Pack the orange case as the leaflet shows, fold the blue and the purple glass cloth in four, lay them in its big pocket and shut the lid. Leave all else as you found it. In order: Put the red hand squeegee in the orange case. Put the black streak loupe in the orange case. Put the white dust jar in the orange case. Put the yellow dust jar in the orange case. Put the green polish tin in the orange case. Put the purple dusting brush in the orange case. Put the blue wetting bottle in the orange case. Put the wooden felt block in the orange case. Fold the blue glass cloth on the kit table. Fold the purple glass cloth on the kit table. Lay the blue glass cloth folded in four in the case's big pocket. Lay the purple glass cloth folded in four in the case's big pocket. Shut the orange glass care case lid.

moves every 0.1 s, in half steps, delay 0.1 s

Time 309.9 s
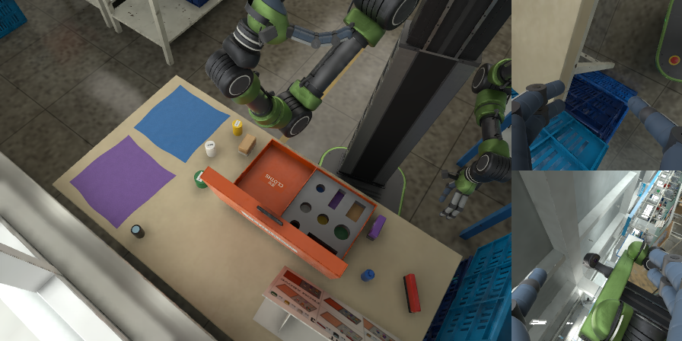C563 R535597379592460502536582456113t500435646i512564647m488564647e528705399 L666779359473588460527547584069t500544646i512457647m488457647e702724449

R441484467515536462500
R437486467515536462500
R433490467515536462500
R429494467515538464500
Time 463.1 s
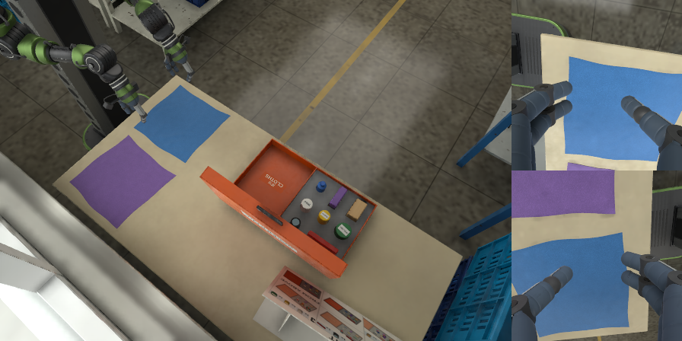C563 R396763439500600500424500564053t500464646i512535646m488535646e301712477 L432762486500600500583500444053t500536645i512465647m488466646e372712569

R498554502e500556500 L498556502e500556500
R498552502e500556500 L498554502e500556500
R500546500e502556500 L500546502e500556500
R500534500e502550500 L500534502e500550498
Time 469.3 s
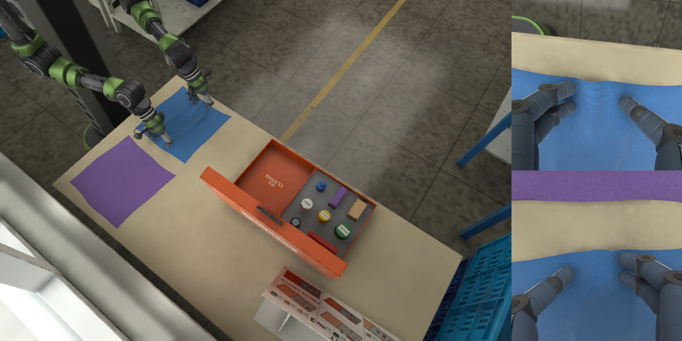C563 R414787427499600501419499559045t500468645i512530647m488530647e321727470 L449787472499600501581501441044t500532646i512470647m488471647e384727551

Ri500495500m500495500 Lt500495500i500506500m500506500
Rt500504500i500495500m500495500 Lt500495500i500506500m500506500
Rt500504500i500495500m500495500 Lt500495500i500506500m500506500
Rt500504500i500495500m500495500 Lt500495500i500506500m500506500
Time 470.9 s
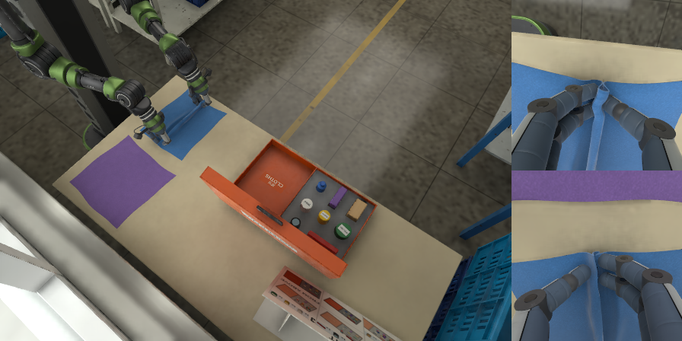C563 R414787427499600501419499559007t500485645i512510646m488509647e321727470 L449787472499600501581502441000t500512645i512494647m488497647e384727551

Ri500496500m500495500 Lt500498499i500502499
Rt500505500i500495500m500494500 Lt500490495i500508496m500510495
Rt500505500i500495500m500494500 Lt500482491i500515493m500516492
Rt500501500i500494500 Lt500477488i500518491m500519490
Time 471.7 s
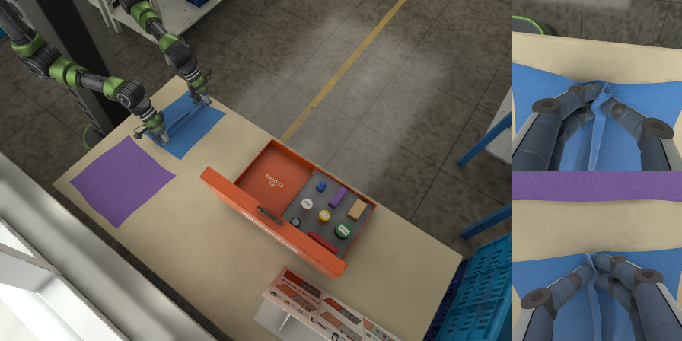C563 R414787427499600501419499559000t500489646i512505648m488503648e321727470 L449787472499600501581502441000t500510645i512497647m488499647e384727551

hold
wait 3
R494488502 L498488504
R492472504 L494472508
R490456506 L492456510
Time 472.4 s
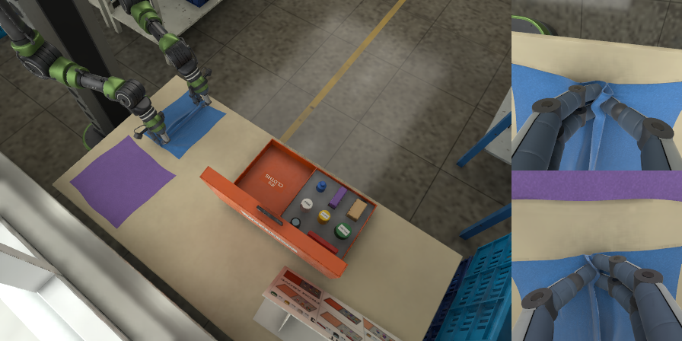C563 R414787427499600501419498559000t500491645i512504647m488502647e321727470 L449787472499600501581502441000t500510645i512497647m488499647e384727551

R486448508 L490446512
R482446512 L486444516
R476448514 L480446518
R472452518 L474450522500502500500
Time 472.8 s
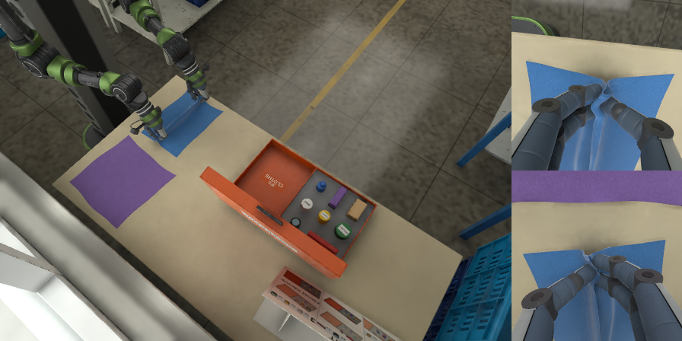C563 R413780429499600501420499559000t500491645i512504647m488502647e319727470 L447780474499600501581502441000t500510645i512497647m488499647e383727553

R468456521 L470456526
R464460525498502500500 L466460529
R458462527 L463462531
R458462529 L459462533
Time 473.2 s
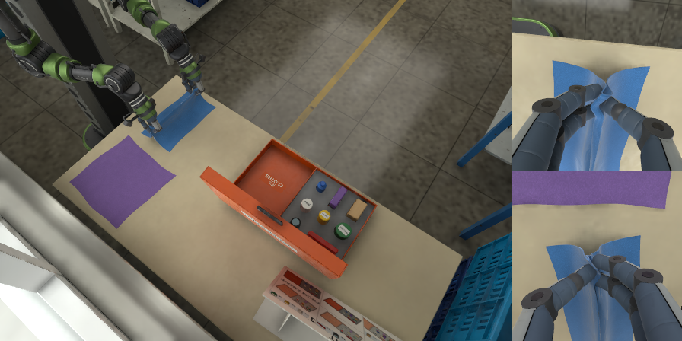C563 R409773432499600501420499559000t500491645i512504647m488502647e314727472 L443773477499600501580502440000t500510645i512497647m488499647e380727557

R456462529 L459462533498500498500
R458464529 L459462533
R458464529 L459464533
R458464529 L462464531
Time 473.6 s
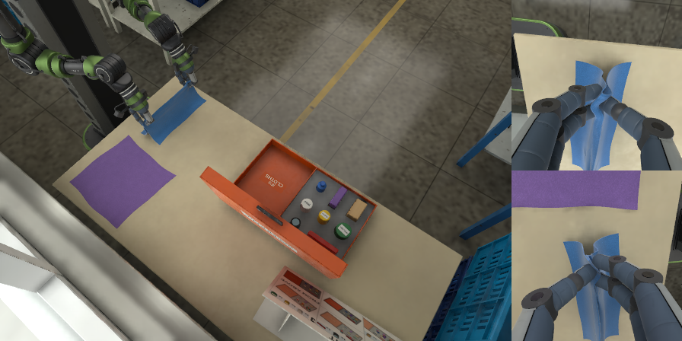C563 R402767436500600501420499560000t500491645i512504647m488502647e308728475 L437767482499600500580501440000t500510645i512497647m488499647e376728563

R458464527498500500500 L461464533
R458464527 L462464531
R458466527 L462464531
R462468525500502500500 L466468529500502500500
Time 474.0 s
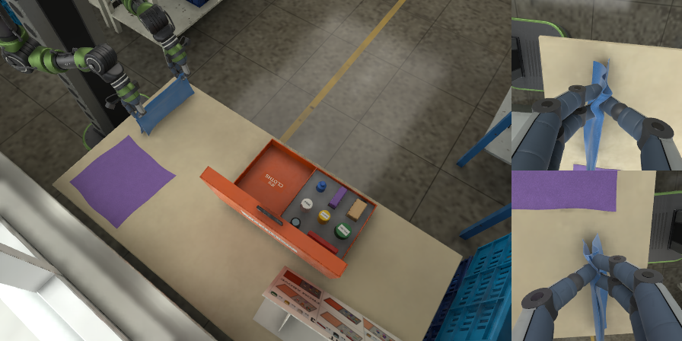C563 R396761441500600500420500560000t500491645i512504647m488502647e302727476 L431762486500600500580500440000t500510645i512497647m488499647e373727568

R468474519 L472472526
R478482514 L482482518
L490490512
R492494502
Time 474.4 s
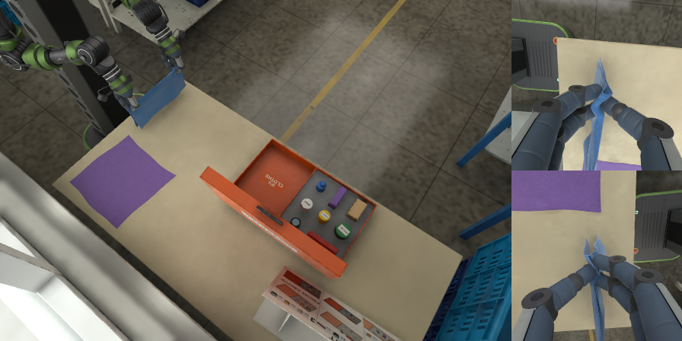C563 R391757445500600500420500560000t500491645i512504647m488502647e298727477 L426757490500600500579500439000t500510645i512497647m488499647e371727572

hold
hold
hold
hold
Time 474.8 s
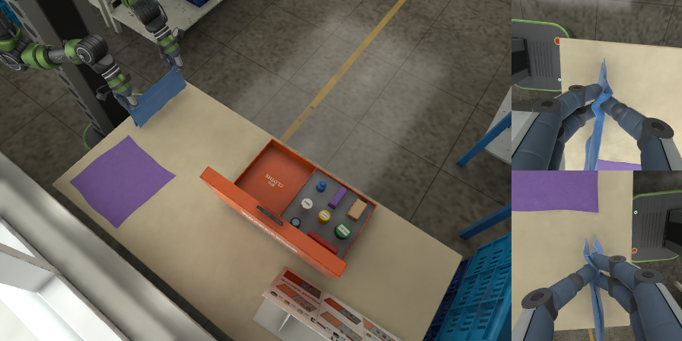C563 R391757445500600501420500560000t500491645i512504647m488502647e297727477 L426757490499600500579500439000t500510645i512497647m488499647e371727573

hold
hold
hold
hold
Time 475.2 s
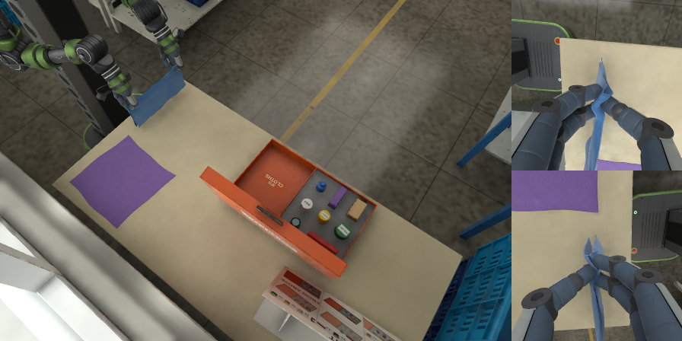C563 R391757445500600501420500560000t500491645i512504647m488502647e297727477 L425757491499600500579500439000t500510645i512497647m488499647e371727573

hold
hold
hold
hold
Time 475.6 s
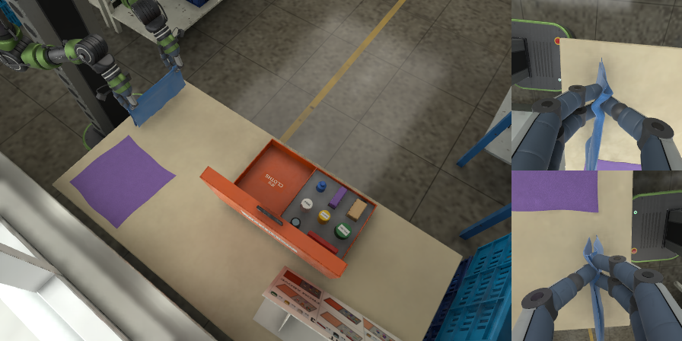C563 R391757445500600501420500560000t500491645i512504647m488502647e297727477 L425757491499600500579500439000t500510645i512497647m488499647e371727573

R506510492500500502500 L508508496502500502500
R514520484502500506500 L518518488504500504500
R524528478504500508500 L526526482506498506500
R526530476506500510500 L530530478508498508500
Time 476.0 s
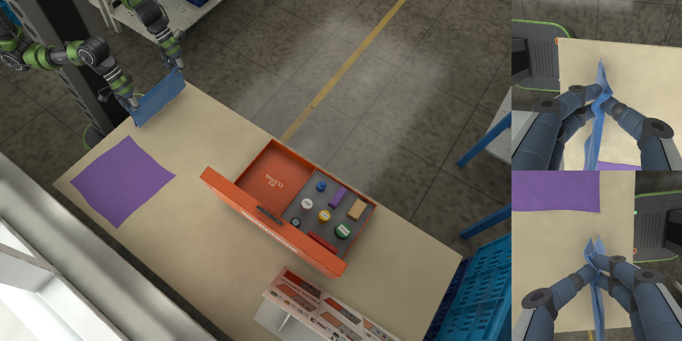C563 R392758444499600501420498560000t500491645i512504647m488502647e299727477 L427758489498600501579502439000t500510645i512497647m488499647e371727571

R528532474508500510500 L532532479508500508500
R528532474508500510500 L532532479508500510500
R528532474506500510500 L532532481508500508500
R528532476506500510500 L532530481508500508500
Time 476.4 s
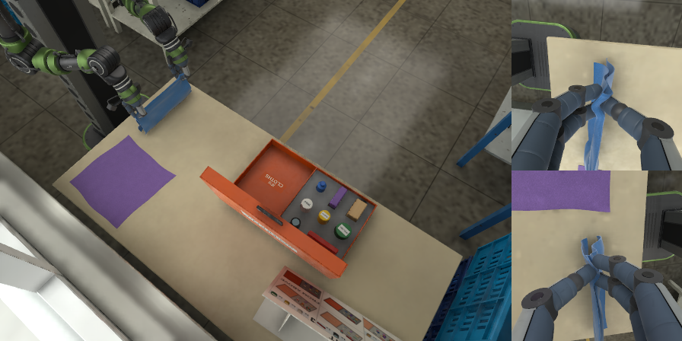C563 R397764440493600506420491560000t500491645i512504647m488502647e306728475 L432764486493600505579509440000t500510645i512497647m488499647e375728564

R526532476506500510500 L532532479508500508500
R528532474506500510500 L532530479506500510500
R528530474508500510500 L532530479506500510500
R528530474508500510500 L532530479508500510500
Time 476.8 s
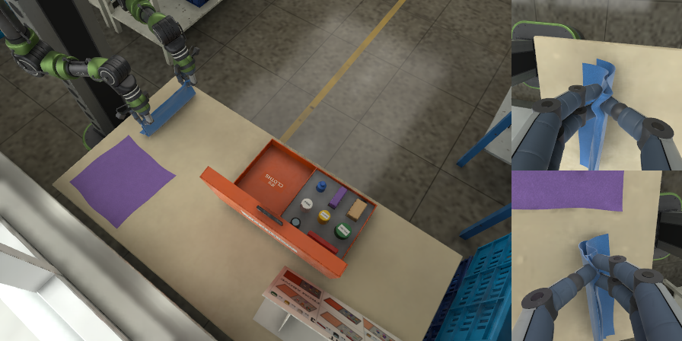C563 R402769437488599509421485559000t500491645i512504647m488502647e314728472 L436769482487599509579516440000t500510645i512497647m488499647e380727557

R528530474508502510500 L532530479508500510500
R530528474508500512500 L534528477510500510500
R530528472508500512500 L534528477510500512500
R532526473510500514500 L534526477510500512500
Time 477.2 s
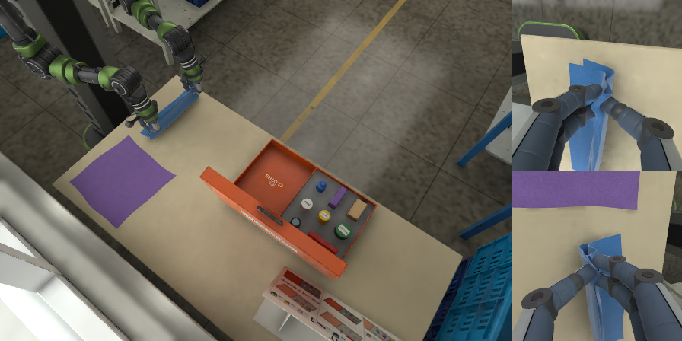C563 R407774433482597514422477559000t500491645i512504647m488502647e323727469 L441774478481597514577523441000t500510645i512497647m488499647e385727550

R532526473510500514500 L536526477510500512500
R532524473510500514500 L536524477510500512500
R532524473510500514500 L536524477512500514500
R530524470510500514500 L534522477512500514500
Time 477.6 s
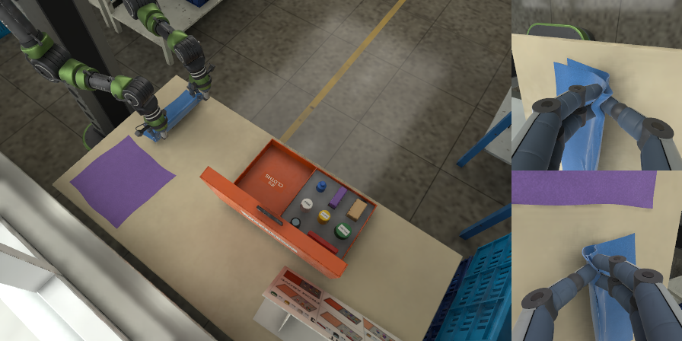C563 R412778429475595520424468557000t500491645i512504647m488502647e333724464 L447778474474595519575532442000t500510645i512497647m488499647e392724542

R532522471510500514500 L536522477512500514500
R532520471510500514500 L538520475510500512500
R534518471510500514500 L538518475510500512500
R534516471510500514500 L538516475510500512500
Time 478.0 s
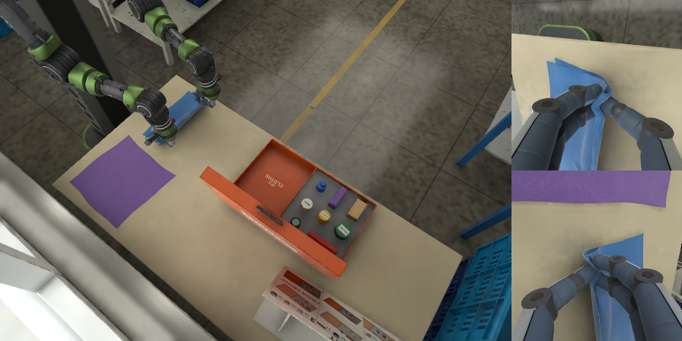C563 R418782425467591525427459555000t500491645i512504647m488502647e343720458 L452782470467591525572542445000t500510645i512497647m488499647e401720533

R534514471508500512500 L536514475510498512500
R528510474506500510500 L534510479508498510500
R518506482504500506500 L524506486
R508502490
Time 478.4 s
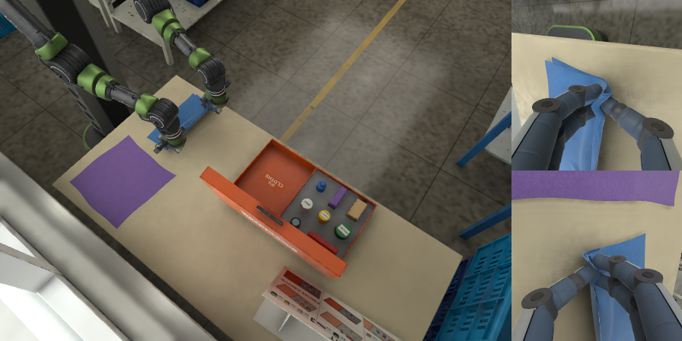C563 R423784421461587530430451553000t500491645i512504647m488502647e355713452 L458784466461587530569549447000t500510645i512497647m488499647e410713524

L504498500
hold
hold
hold
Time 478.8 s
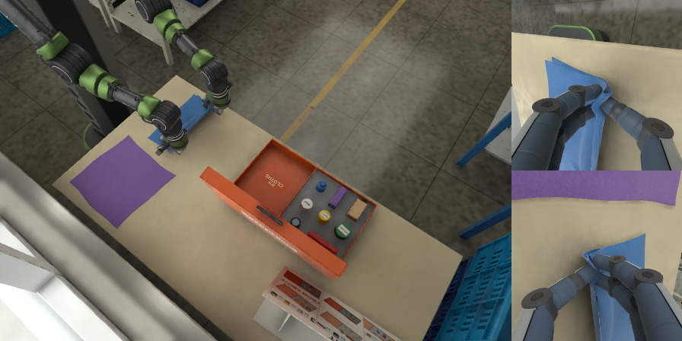C563 R424784420461587530431450552000t500491645i512504647m488502647e357711450 L458784465460587530569550448000t500510645i512497647m488499647e412711522

Rt500519490i500486492m500485491 Lt500481490i500514492m500514492
Rt500507495i500497496m500497496 Lt500492496i500502497m500502497
Rt500494499i500510499m500512499 Lt500505500i500489500m500487500
Rt500488501i500514500m500516500 Lt500510500i500484500m500483500
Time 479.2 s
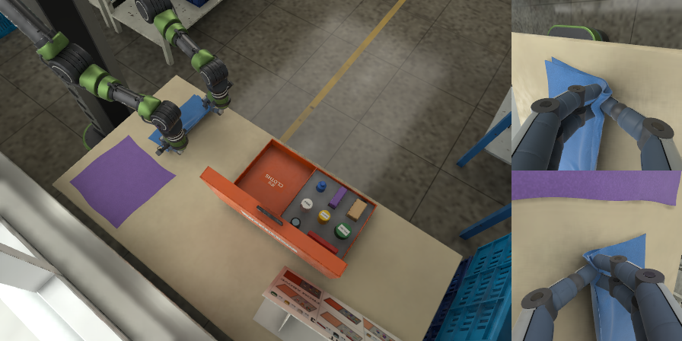C563 R424785420461587530431450552000t500492644i512505646m488503646e357711450 L459784465460587530569550448000t500510645i512496646m488498646e412711522

Rt500487502i500515501m500517500 Lt500512501i500483501m500482500
Ri500509501m500511500 Li500490500m500489500
Rt500497500m500504500 Lt500503500i500496500m500496500
hold
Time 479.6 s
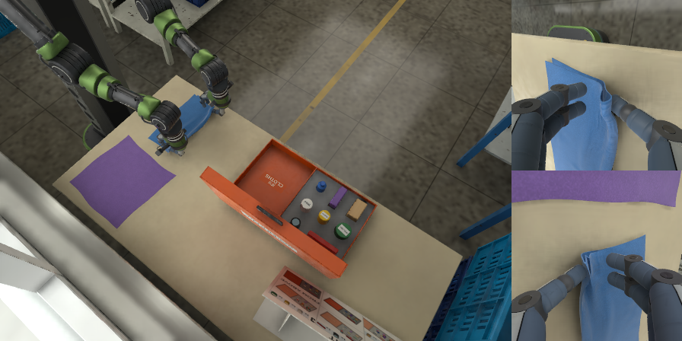C563 R424785420460587530431450552023t500479646i512519647m488520646e357711450 L459784466460587530569550448023t500521645i512480646m488481646e412711522

Rt500501500 Lt500499500i500501500
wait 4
R498498504 L498498502
hold
hold
hold
R504496496496500496500 L504496498496500496500
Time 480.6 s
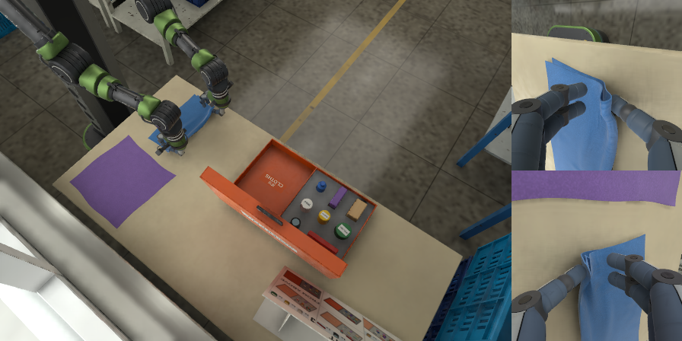C563 R424784420460587530431450552022t500480646i512519647m488519646e357712451 L459784466460587530569550448022t500520645i512481646m488481646e412711522

R512492490492500490500 L512494492492500490500
R520490484488500484500 L520490486488500484500
R522486482486500482500t500499500i500501500m500501500 L522486482486500482500t500501500i500499500m500499500
R516478486484500480500 L516478486484500480500
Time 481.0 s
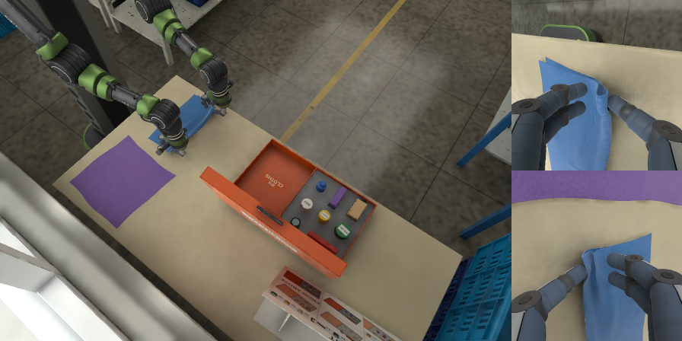C563 R426784418465590527428456554022t500480646i512519647m488519646e356712451 L461784464465590526572544446022t500520645i512481646m488481646e411712523

R506468492484500478500t500497500i500502500m500502500 L508470492484500480500t500503500i500497500m500498500
R498458498482500478500 L500460498484500478500t500502500m500498500
R492452502482500478500t500497500i500503500m500503500 L492454502484500478500t500503500i500497500m500497500
R486452504484500480500 L486452504484502480500
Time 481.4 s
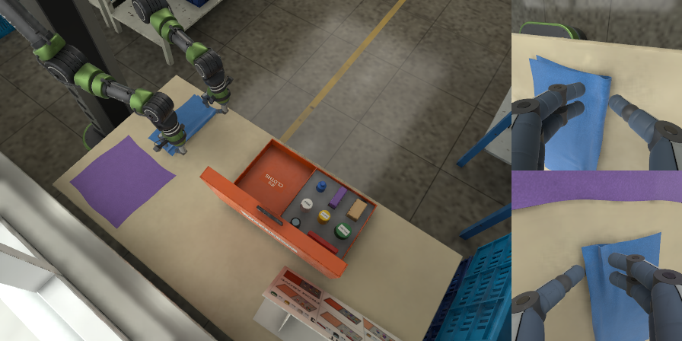C563 R428779416476595518424470558027t500477646i512521647m488521646e351716454 L463779462476595518576531443026t500522645i512479646m488479646e407715527

R478456508486502480500t500496500i500504500m500504500 L480456504484502482500t500504500i500496500m500496500
R464464511488502484500t500497500 L470462508486502484500
R450470517488504486500t500496500i500504500m500504500 L456470511488502486500t500504500i500496500m500496500
R438476521490504490500t500497500i500503500m500503500 L442474515492502488500t500503500i500497500m500497500
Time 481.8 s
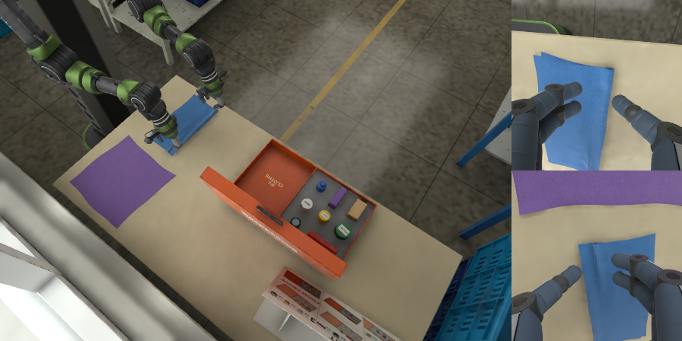C563 R425772417487599511422483560034t500474646i512525647m488525646e342721459 L460773463486598510578518440034t500526645i512475646m488475646e400720533

R432480523492504490500t500496500i500504500m500504500 L432478515492502490500t500504500i500496500m500496500
R430482525492504492500m500504500 L430480517492502490500i500496500m500496500
R430482523492504492500t500497500i500504500m500504500 L430482517492504490500t500504500i500496500m500496500
R432482523492504492500t500497500i500504500m500503500 L432482517492504490500t500503500i500497500m500496500
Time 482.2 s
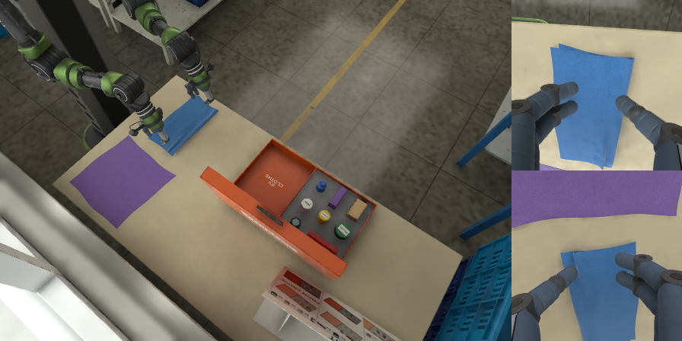C563 R414769421493600506422491562042t500470646i512529647m488529647e329725465 L450769465492600506578510438042t500530645i512471646m488471647e392724541

R434484523494504492500t500496500i500504500m500503500 L434484515494504492500t500504500i500496500m500496500
R442486521494504492500 L442486513494502494500
R450488517496504494500m500502500 L452488511496502494500i500498500
R468492511 L468492507
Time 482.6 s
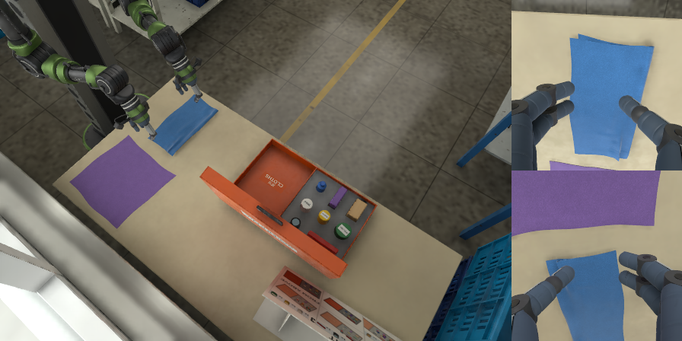C563 R404767424498600502424497564049t500466646i512532647m488532647e317727470 L440767467497600502577504437049t500534645i512467646m488467647e385726549

R482496506
L492498504
hold
L498498502
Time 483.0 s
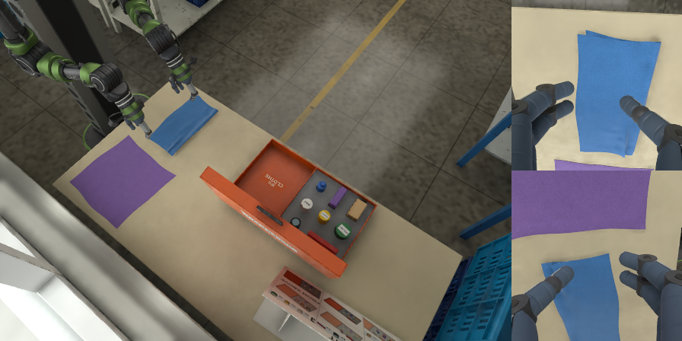C563 R401766425499600502424498565050t500466646i512533647m488533647e313728473 L437766468499600502577502436050t500534645i512467646m488467647e383727551

hold
B500497500
B500489499
B500477498
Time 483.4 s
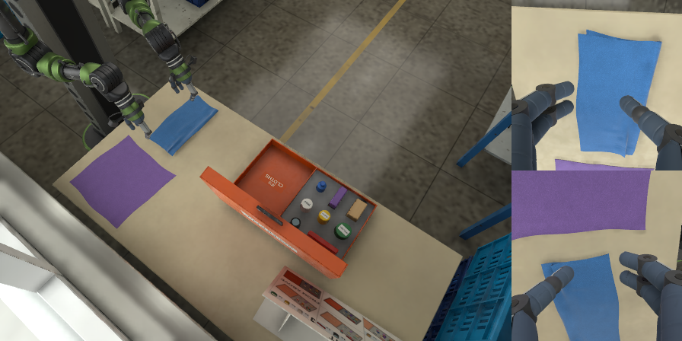C563 R401766424498600501424498565050t500466646i512533647m488533647e313728472 L437766467498600502577502436050t500534645i512467646m488467647e382727551

B501464498
B501453497
B501445497
B501440496
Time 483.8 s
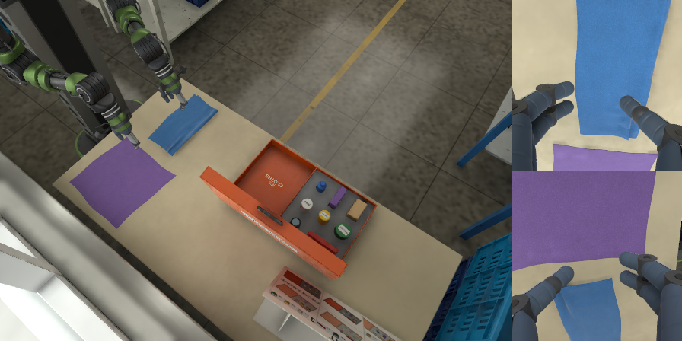C563 R391766411498600501425498566050t500466646i512533647m488533647e304728461 L427766453498600502577502436050t500534645i512467646m488467647e374727540

B501437496
B501437496
B501439496
B501444496
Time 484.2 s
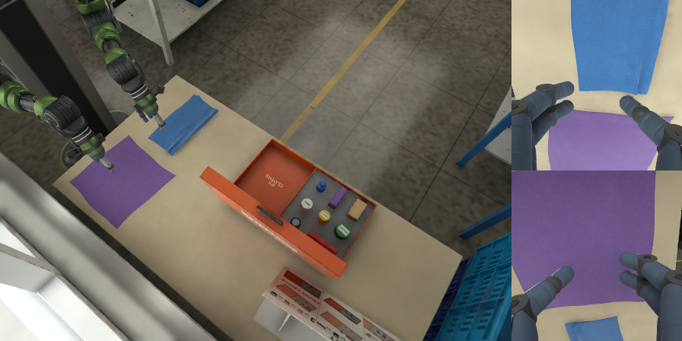C563 R373766388498600502425498566050t500466646i512533647m488533647e288728441 L410766430499600502576502435050t500534645i512467646m488467647e359727518

R500498502 B501451497
B501461498
B500472498
R504496508498500500500 B500485498
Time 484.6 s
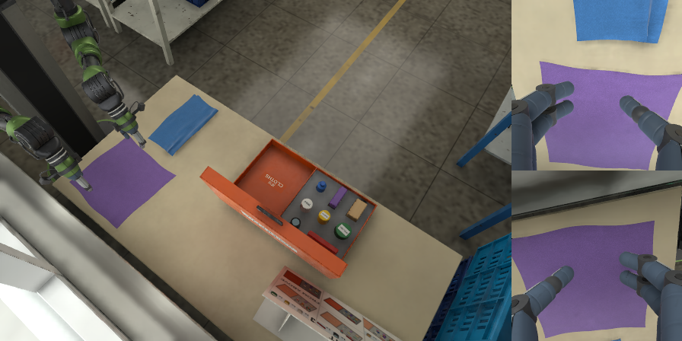C563 R360766371499600502426498567050t500466646i512533647m488533647e274728424 L397766413499600502575502434050t500534645i512467646m488467647e346727501

hold
R502498506
hold
hold
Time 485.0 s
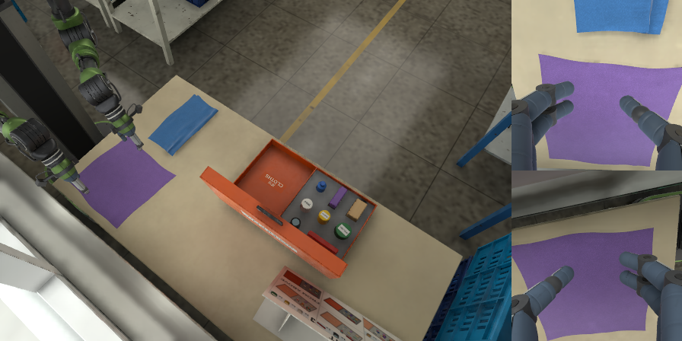C563 R359766371499600501426498567050t500466646i512533647m488533647e272728421 L396766413498600502575502434050t500534645i512467646m488467647e344727498

hold
hold
hold
hold
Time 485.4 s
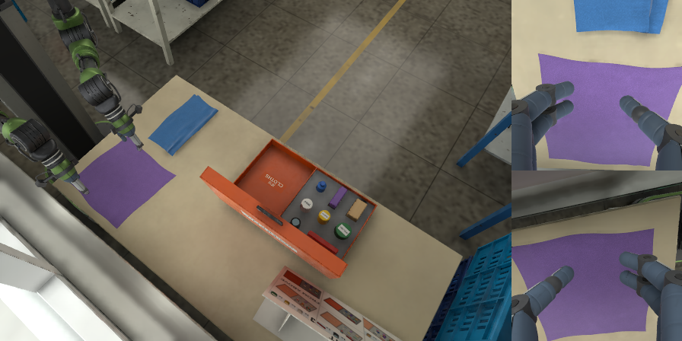C563 R359766370499600501426498567050t500466646i512533647m488533647e272728421 L396766412499600502575502434050t500534645i512467646m488467647e344727498

hold
R504514500 L504514500
R508532494 L508532494
R512550490 L512550490
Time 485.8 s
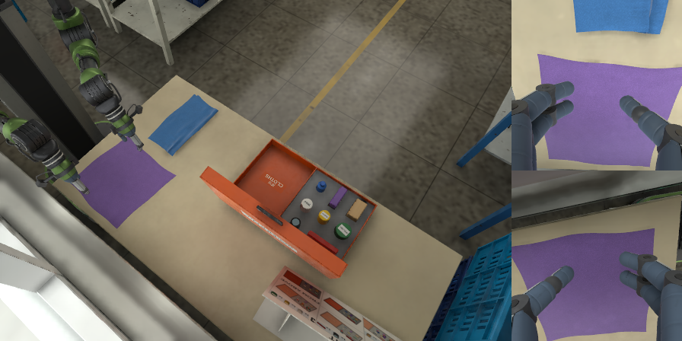C563 R359767370499600501426498567050t500466646i512533647m488533647e272728421 L396767412499600502575502434050t500534645i512467646m488467647e344727498

R516562486 L516562488
R516566486 L518568488
R516568488 L518570488
R512562492 L514564492498500500500
